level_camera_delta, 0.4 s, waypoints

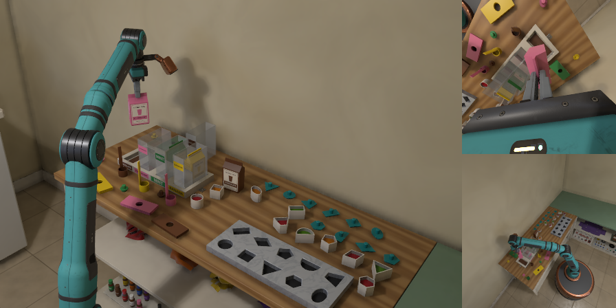R -365 786 1843, -1 100 0, -34 0 94, 6. Base. Camera 1103, 1 50 87, 100 -2 0

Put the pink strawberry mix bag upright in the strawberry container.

R573482464501442500501 B500500500
